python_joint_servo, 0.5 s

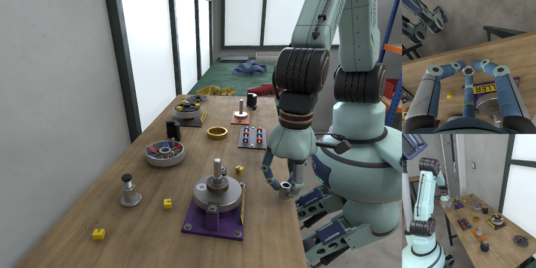R joints -49 14 114 -11 45 20, 265 323 42, 0 1 -100, 81 59 0, 18, tips 0 -17 146, 15 8 147, -15 9 147. Torso joints 181. Base. Camera 432 759 388, 3 -90 -44, -100 -2 -3
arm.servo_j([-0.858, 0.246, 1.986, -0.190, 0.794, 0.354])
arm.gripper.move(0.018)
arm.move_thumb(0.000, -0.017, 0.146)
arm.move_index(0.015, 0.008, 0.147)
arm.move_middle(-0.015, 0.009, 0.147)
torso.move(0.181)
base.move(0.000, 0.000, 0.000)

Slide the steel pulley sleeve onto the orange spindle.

arm.servo_j([-0.680, -0.025, 2.106, -0.138, 0.917, 0.127])
arm.gripper.move(0.003)
arm.move_thumb(0.000, -0.005, 0.140)
arm.move_index(-0.002, -0.001, 0.138)
arm.move_middle(0.000, 0.000, 0.138)
base.move(0.000, 0.000, 0.001)
